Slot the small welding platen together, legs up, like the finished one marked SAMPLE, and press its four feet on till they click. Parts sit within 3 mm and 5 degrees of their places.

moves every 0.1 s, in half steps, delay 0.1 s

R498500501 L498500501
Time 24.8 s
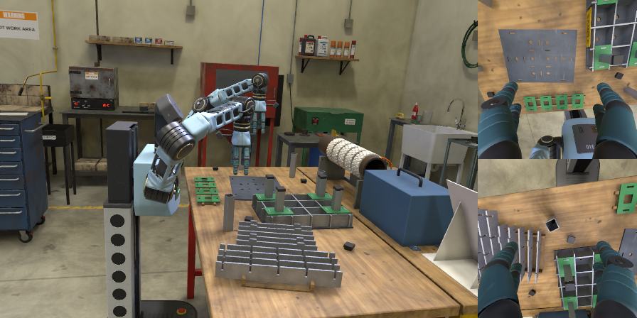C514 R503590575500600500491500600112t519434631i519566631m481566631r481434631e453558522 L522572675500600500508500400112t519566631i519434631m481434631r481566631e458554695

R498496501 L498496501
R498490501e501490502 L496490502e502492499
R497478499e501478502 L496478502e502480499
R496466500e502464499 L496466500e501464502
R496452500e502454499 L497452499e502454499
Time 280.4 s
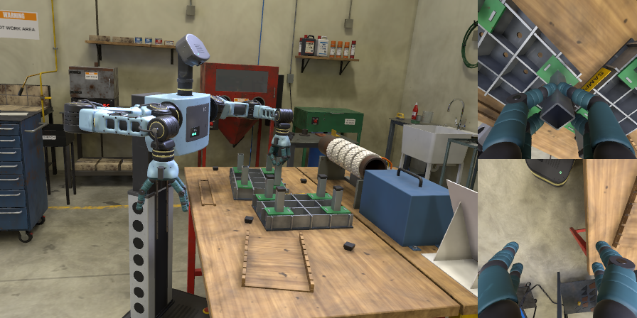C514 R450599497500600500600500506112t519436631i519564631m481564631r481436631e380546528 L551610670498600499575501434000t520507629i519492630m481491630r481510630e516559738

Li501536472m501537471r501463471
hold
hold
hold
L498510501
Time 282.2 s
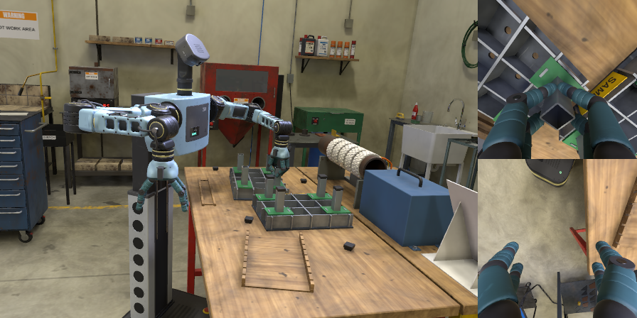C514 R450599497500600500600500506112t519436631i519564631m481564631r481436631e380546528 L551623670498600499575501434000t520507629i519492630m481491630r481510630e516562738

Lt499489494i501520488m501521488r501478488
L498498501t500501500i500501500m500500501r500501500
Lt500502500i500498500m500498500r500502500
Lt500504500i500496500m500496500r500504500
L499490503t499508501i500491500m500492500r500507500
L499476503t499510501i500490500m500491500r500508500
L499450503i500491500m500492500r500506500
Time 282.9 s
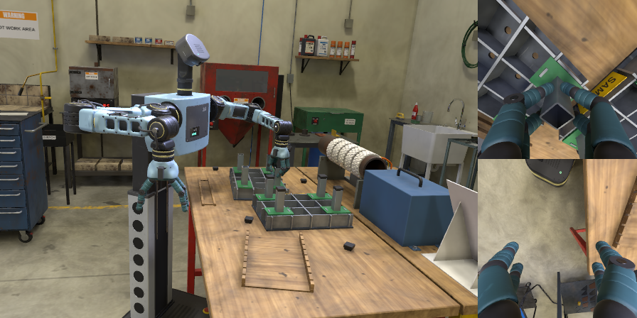C514 R450599497500600500600500506112t519436631i519564631m481564631r481436631e380546528 L551623670498600499575501434010t520513630i519487630m481486631r481515631e516562738

L499420503i500496500m500497500r500503500e503476501
L509404518m500499500e498472505
L528402544502502499500e489470514
L551418573t500501500i500499500r500501500e483470519
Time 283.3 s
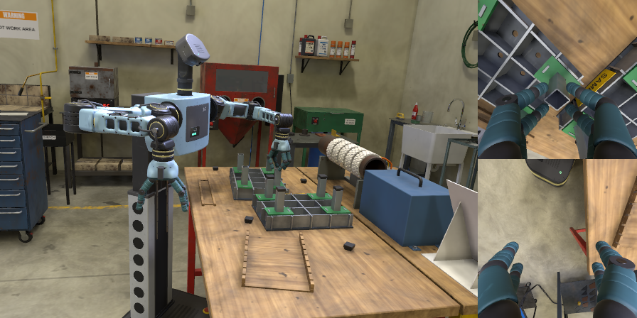C514 R450599497500600500600500506112t519436631i519564631m481564631r481436631e380546528 L551613670498600499575501434025t519520631i519479630m481479631r481521631e516559738

L566440597
L575456610500504500500m500499500
L579466615
L580468617501504497500t500501500r500501500
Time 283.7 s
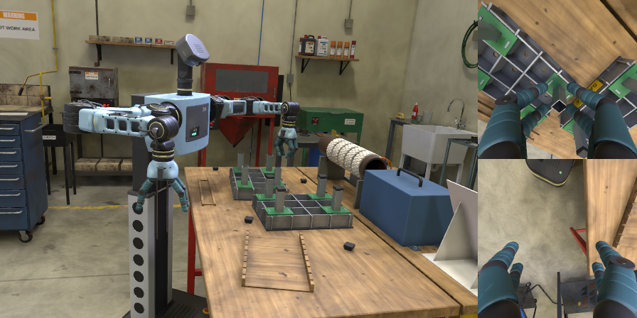C514 R450599497500600500600500506112t519436631i519564631m481564631r481436631e380546528 L560601683498600499575501433027t519521631i519479631m481479631r481521631e512555742

L580470617m500499500
L580470617503504496500i500499500
L581470619
L581470619503504496500t500501500m500499500r500501500
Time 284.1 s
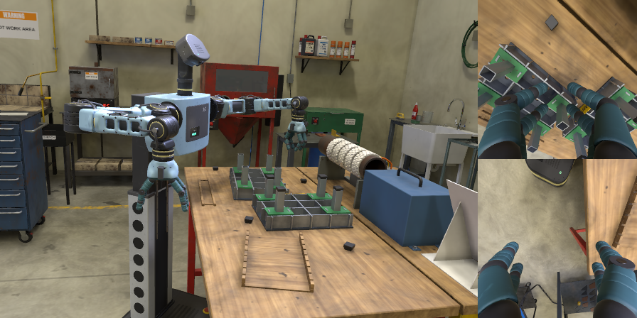C514 R450599497500600500600500506112t519436631i519564631m481564631r481436631e380546528 L574596702498600499573501432028t519522631i519478631m481478631r481522631e511554743

L581470619503504496500
L576486612i500499500m500499500
L568512600503504496500r500501500
L552554577t500501500i500499500m500499500
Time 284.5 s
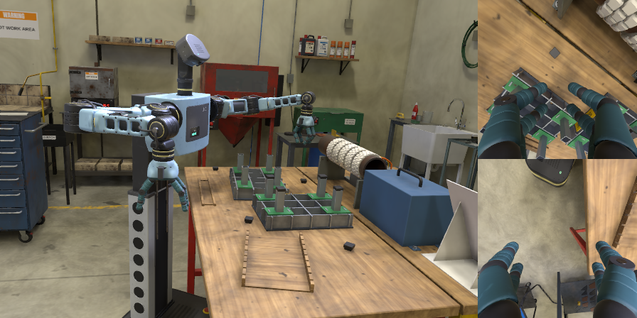C514 R450599497500600500600500506112t519436631i519564631m481564631r481436631e380546528 L587592720499600499572500430029t519523631i519477631m481477631r481523631e515554739

L531594547
L513624523i500499500m500499500r500501500
L502640508
L499642503t500501500i500499500m500499500r500501500
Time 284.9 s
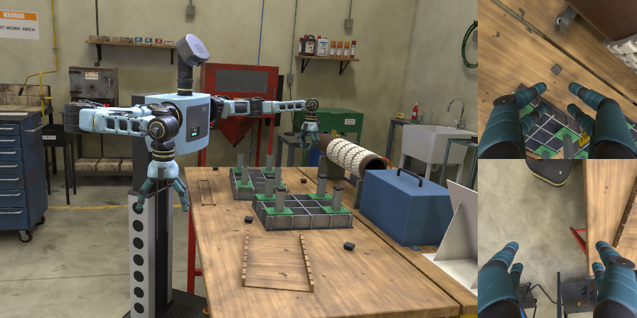C514 R450599497500600500600500506112t519436631i519564631m481564631r481436631e380546528 L594603730499600499571500429031t519524631i519476631m481476631r481524631e518556736

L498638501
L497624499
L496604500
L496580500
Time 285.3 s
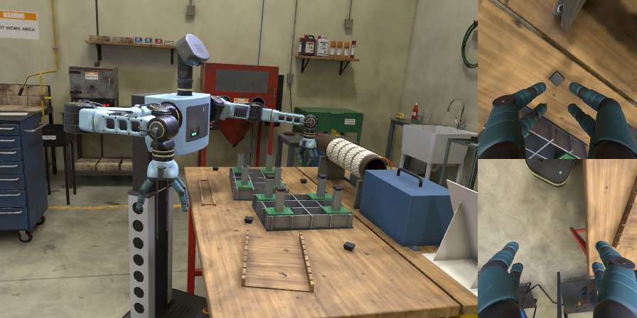C514 R450599497500600500600500506112t519436631i519564631m481564631r481436631e380546528 L594625731499600500571500429033t519525631i519476631m481475631r481524631e519562735

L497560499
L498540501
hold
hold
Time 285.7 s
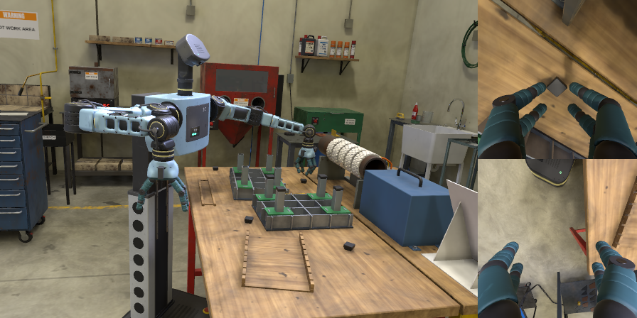C514 R450599497500600500600500506112t519436631i519564631m481564631r481436631e380546528 L594637731500600500571500430033t519525631i519476631m481475631r481525631e519566733

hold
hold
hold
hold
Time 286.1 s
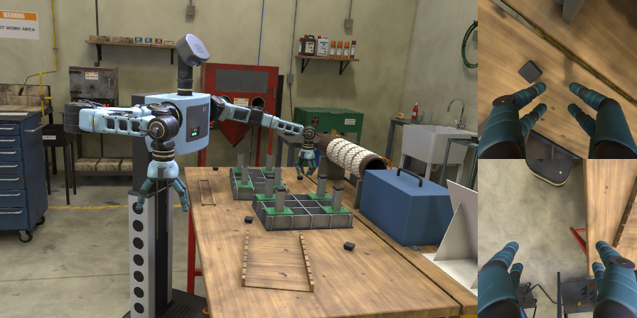C514 R450599497500600500600500506112t519436631i519564631m481564631r481436631e380546528 L594638731500600500571500429033t519525631i519476631m481475631r481525631e519566733

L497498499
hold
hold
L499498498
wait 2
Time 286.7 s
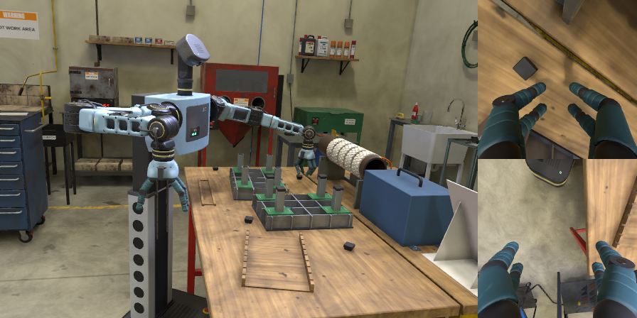C514 R450599497500600500600500506112t519436631i519564631m481564631r481436631e380546528 L594638731500600500571500429033t519525631i519476631m481475631r481525631e519566733

hold
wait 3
L496482502
L498462501
L497428499
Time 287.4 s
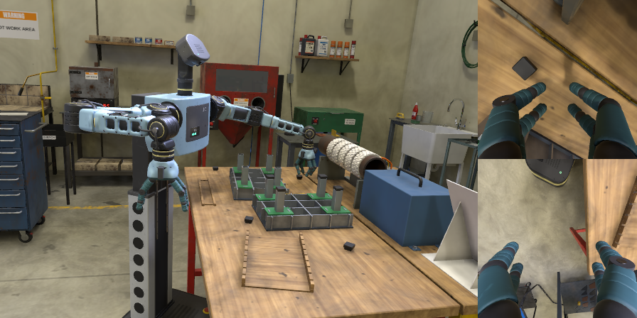C514 R450599497500600500600500506112t519436631i519564631m481564631r481436631e380546528 L594637730500600500571500429033t519525631i519476631m481475631r481525631e519566733

L497404499
L497378499
L498366501
L498356501
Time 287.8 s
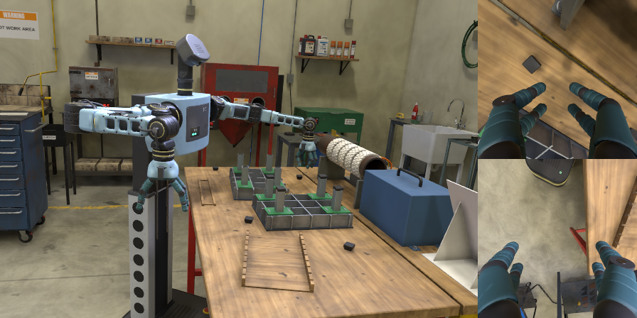C514 R450599497500600500600500506112t519436631i519564631m481564631r481436631e380546528 L594624730501600500571500429033t519525631i519476631m481475631r481525631e518562736

L498354501e505460497
L497364499e510460493
L497378499
L496404500
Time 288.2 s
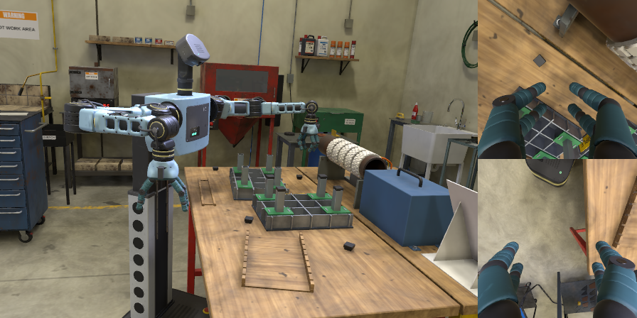C514 R450599497500600500600500506112t519436631i519564631m481564631r481436631e380546528 L594601730501600500571499429033t519525631i519476631m481475631r481525631e518556736

L498428501
L498458501
L498478501
hold
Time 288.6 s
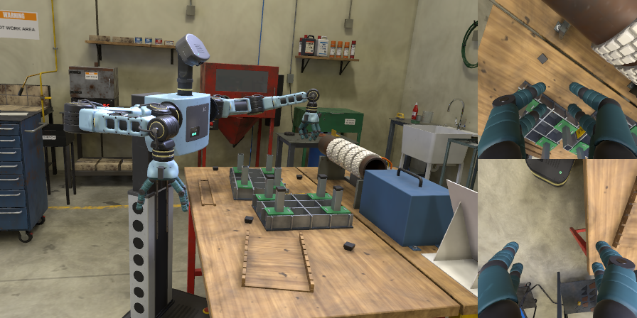C514 R450599497500600500600500506112t519436631i519564631m481564631r481436631e380546528 L594588730500600500571500429033t519525631i519476631m481475631r481525631e520552735

hold
hold
B499501500
B495508500
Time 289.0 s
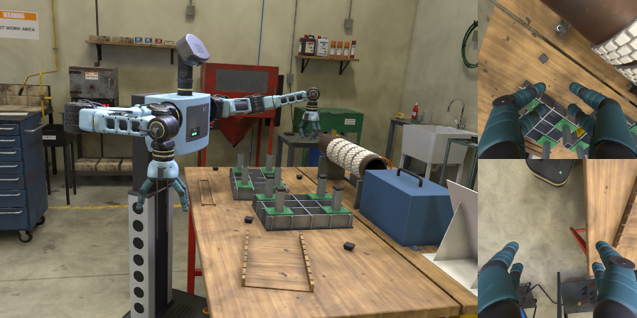C514 R450599497500600500600500506112t519436631i519564631m481564631r481436631e380546528 L594587730500600500571500429033t519525631i519476631m481475631r481525631e520551734

B487520500
B481531500
B479533500
B484526500
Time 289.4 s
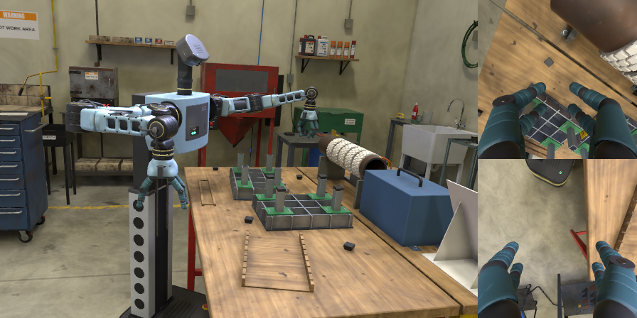C514 R447599509500600500600500505112t519436631i519564631m481564631r481436631e377546541 L591587742500600500571500429033t519525631i519476631m481475631r481525631e517551747

hold
hold
hold
hold
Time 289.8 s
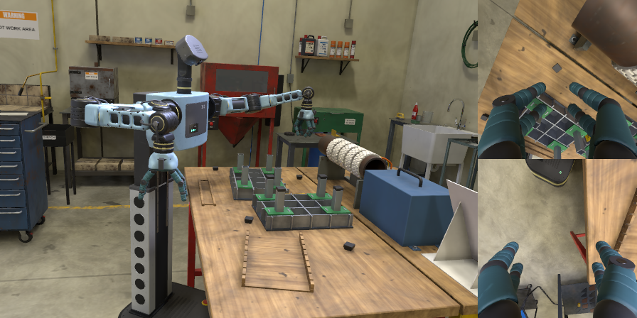C514 R447599513500600500600500505112t519436631i519564631m481564631r481436631e377546544 L591587746500600500571500430033t519525631i519476631m481475631r481525631e517551750

hold
hold
L496502511
hold
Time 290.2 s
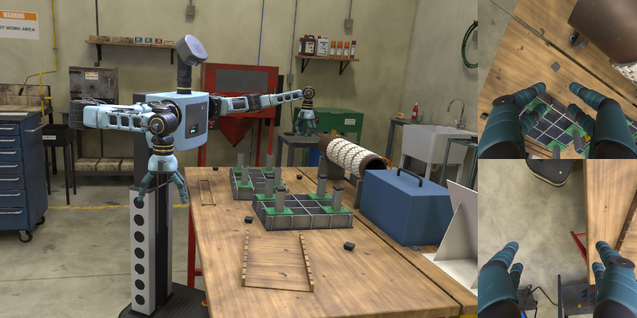C514 R446599513500600500600500506112t519436631i519564631m481564631r481436631e377546544 L591587746500600500571500429033t519525631i519476631m481475631r481525631e517551750

hold
hold
hold
hold
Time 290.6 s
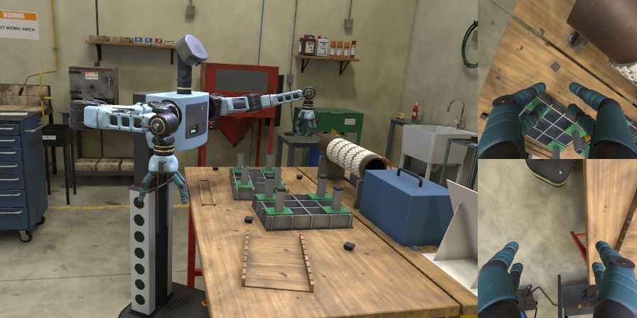C514 R447599512500600500600500506112t519436631i519564631m481564631r481436631e377546544 L591587745500600500571500429033t519525631i519476631m481475631r481525631e517551750

hold
L497508508500506500500
L494520512500512500500
L494548514500514500500
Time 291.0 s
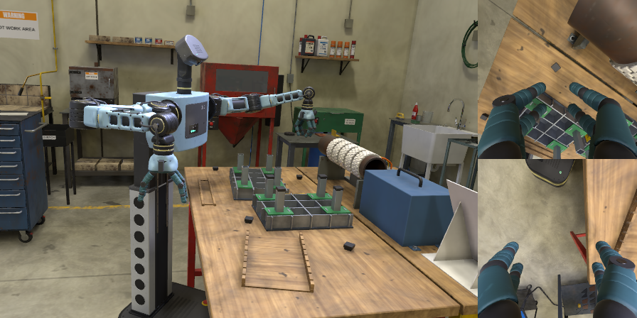C514 R447599512500600500600500506112t519436631i519564631m481564631r481436631e377546544 L591588746500600500570500429033t519525631i519476631m481475631r481525631e517552750

L493576512
L495606509500506500500
L495624504
L496634502
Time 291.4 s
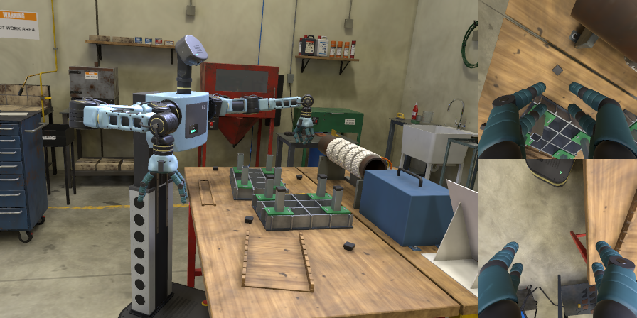C514 R447599512500600500600500506112t519436631i519564631m481564631r481436631e377546544 L590600748500600500566500425033t519525631i519476631m481475631r481525631e515554752

L497636499
L498632501
L498622501
L496602502
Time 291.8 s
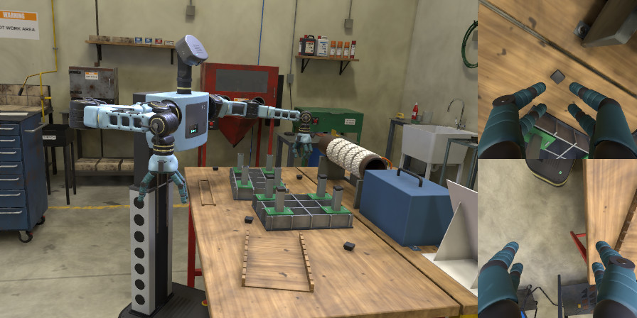C514 R447599512500600500600500506112t519436631i519564631m481564631r481436631e377546544 L590622748499600500565501424033t519525631i519476631m481475631r481525631e515560752

L497582499
L496560502
L497544499
L498526501
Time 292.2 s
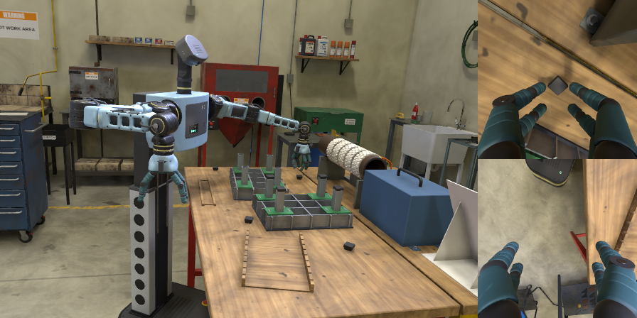C514 R447599512500600500600500506112t519436631i519564631m481564631r481436631e377546544 L590636748499600500565500424033t519525631i519476631m481475631r481525631e516565750

hold
hold
hold
hold
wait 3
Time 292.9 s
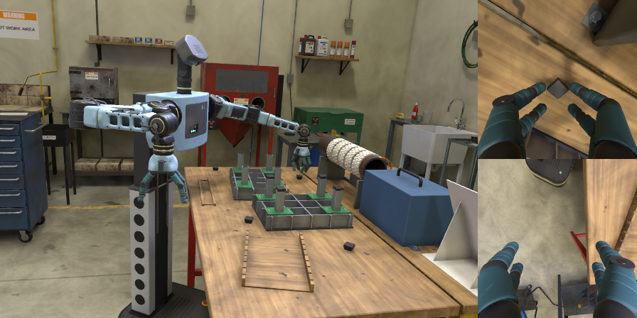C514 R447599512500600500600500506112t519436631i519564631m481564631r481436631e377546544 L590638748500600500565500424033t519525631i519476631m481475631r481525631e516566749

L498512501
L499528498
L499538498
L499540498t500496500i500504500m500505500r500495500
L498538501499500498500
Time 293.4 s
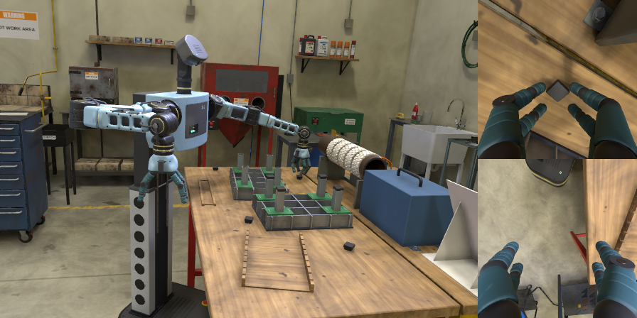C514 R447599512500600500600500506112t519436631i519564631m481564631r481436631e377546544 L590642748500600500565500424033t519525631i519476631m481475631r481525631e517567748

L497534499t500496500i500504500m500505500
L498522501t500496500i500504500m500505500r500495500
Lt500496500i500504500m500505500r500496500
L498504501t500496500i500504500m500505500r500496500
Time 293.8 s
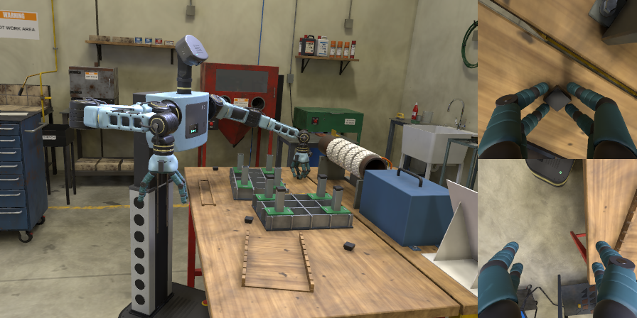C514 R447599512500600500600500506112t519436631i519564631m481564631r481436631e377546544 L590648748500600500565500424023t519519631i519480631m481481631r481519631e517570746

Lt500496500i500504500m500505500r500495500
Lt500496500i500504500m500505500
Lt500496500i500504500m500505500r500495500
Lt500496500i500504500m500505500r500495500
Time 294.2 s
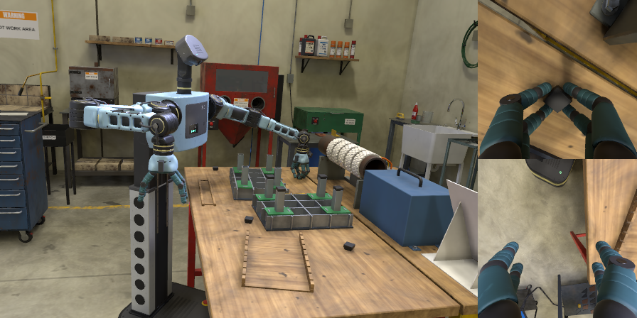C514 R447599512500600500600500506112t519436631i519564631m481564631r481436631e377546544 L591648748500600500565500424015t519515631i519484631m481486631r481515631e517570746

Lt499500500i500501500m500502500r500499500
Lt500490496i500516493m500517492r500484493
L498496501t500480489i500530482m500531480r500470481
L498482501t500473484i500538473m500539470r500461471
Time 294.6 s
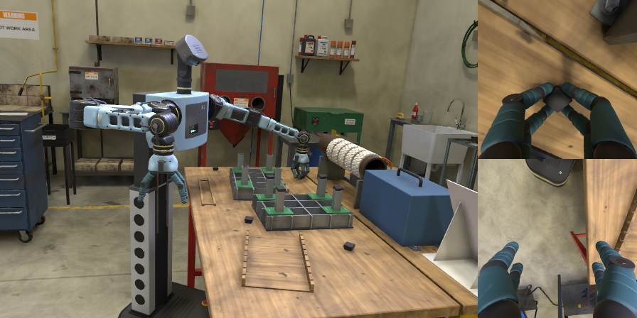C514 R447599512500600500600500506112t519436631i519564631m481564631r481436631e377546544 L590648748500600500565500424009t519513630i519487630m481490631r481512631e517570746

L498462501t499475485m500536473r500464473
L497434499m500530478
L497408499m500528480
L497384499
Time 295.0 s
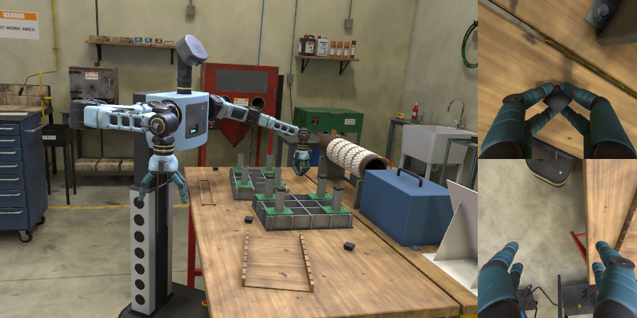C514 R447599512500600500600500506112t519436631i519564631m481564631r481436631e377546544 L591642748501600500565499424007t520511629i519488630m481495628r481510630e516568748

L496370502
L496362502
L498358501
L498358501
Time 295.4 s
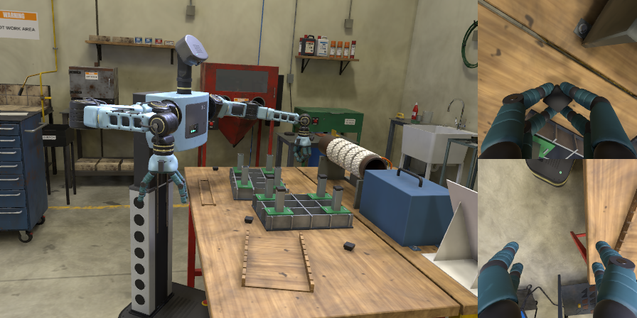C514 R447599512500600500600500506112t519436631i519564631m481564631r481436631e377546544 L590621747501600500565499424007t520511629i519488630m481494629r481510630e514561752

L496358502
L488360497
L473372491501498502500
L440412478501494502500
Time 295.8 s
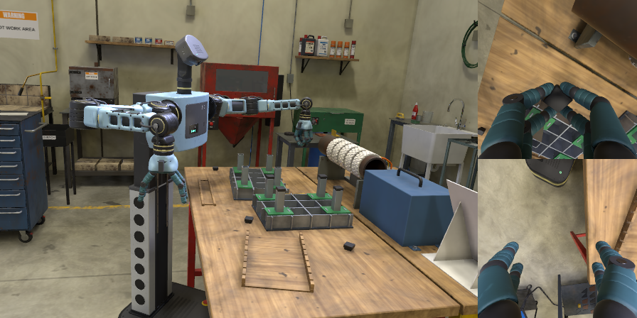C514 R447599512500600500600500506112t519436631i519564631m481564631r481436631e377546544 L590599747501600500565499424007t520511629i519488630m481494629r481510630e514556753

L408458464501490502500
L381498455499488503500
L368520450498488501500
L365528449497488504500
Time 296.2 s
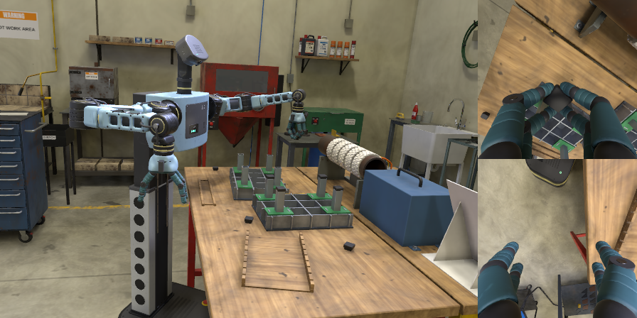C514 R447599512500600500600500506112t519436631i519564631m481564631r481436631e377546544 L574592741502600501570499428007t520511629i519488630m481493629r481510630e501552763

L367530449497486504500
L372532450495486504500e413482535
L383536454497488504500e419484525
L407544463496490502500i501537473m501530479r501464474
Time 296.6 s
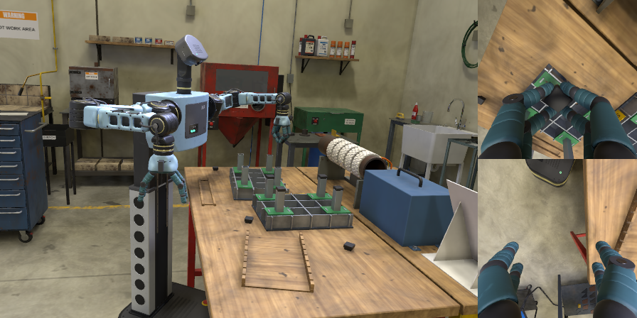C514 R447599512500600500600500505112t519436631i519564631m481564631r481436631e377546544 L556596734502600501574499433007t520511629i519488630m481493629r481510630e489548769

L434550474
L462548485
L481542493497498504500
L492528497
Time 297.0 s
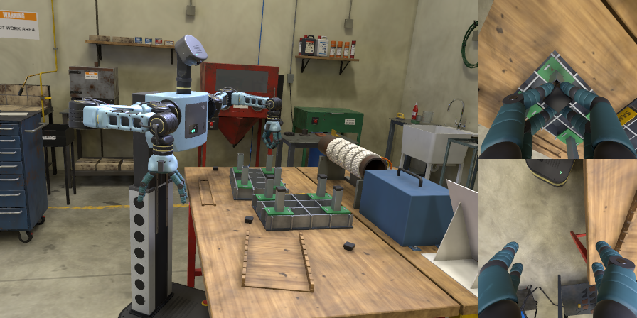C514 R446599512500600500600500506112t519436631i519564631m481564631r481436631e377546544 L545604730502600500576499435007t520511629i519488630m481493629r481510630e480547771

hold
hold
Lt497477486i501537472m501530479r501464473
Li501537472m501530479r501464473
Li501537472m501530479r501464473
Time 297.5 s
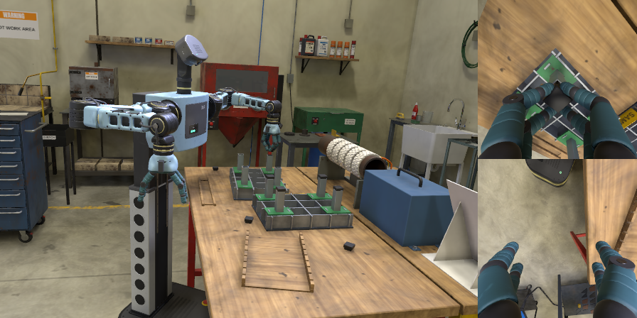C514 R447599512500600500600500506112t519436631i519564631m481564631r481436631e377546544 L545607730501600499577499436007t520511629i519488630m481493629r481510630e480547771

Li501537472m501530479r501464473
Li501537472m501530479r501464473
Li501537472m501530479r501464473
Li501537472m501530479r501464473
Li501537472m502530479r501464473
Li501537472m502530479r501464473
Li501537472m502530479r501464473
Li501537472m502530480r501464474
Li501537472m502530480r501464474
L499502503500504500500i501537472m502530480r502464474
L499506503503508501500i502537471m502530479r502464473
L499508503503508501500i502537471m502530479r502465473
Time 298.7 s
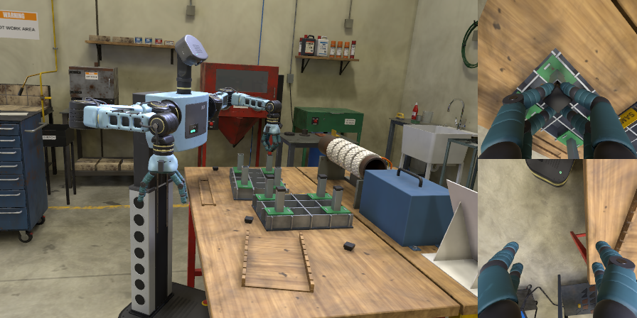C514 R447599512500600500600500506112t519436631i519564631m481564631r481436631e377546544 L545607730501600499577499436007t520511629i519488630m481493629r481510630e480547771

L498510501i502537471m502530479r502465473
L498514501i502537472m502530480r502464474
L498518501i502537472m502530480r502464474
L498518501i502537472m502530480r502464474
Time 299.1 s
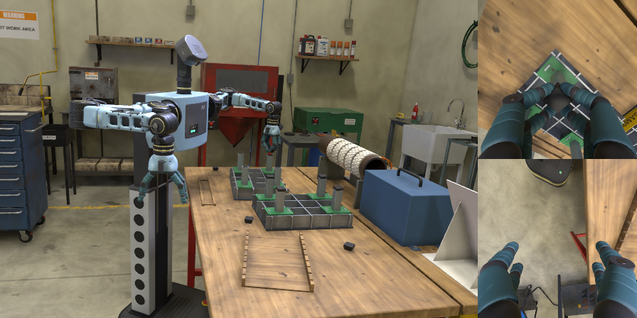C514 R447599512500600500600500506112t519436631i519564631m481564631r481436631e377546544 L545608730500600501574500433007t520511629i519488630m481493629r481510630e481547771

L498518501i502537471m502530479r502464473
L498516501i502537471m502530479r502464473
L500514500i502537471m502530479r502464473
L498514501i502537471m502530480r502464473
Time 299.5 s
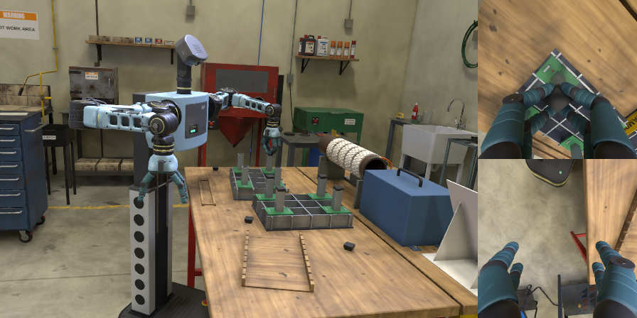C514 R447599512500600500600500506112t519436631i519564631m481564631r481436631e377546544 L545611730500600500574500433007t520511629i519488630m481493629r481510630e481547771

L498512501i502537471m502530480r502464473
L498514501i502537472m502530480r502464473
Li502537472m502530480r502464473
Lt498477487i502537472m502530480r502464473
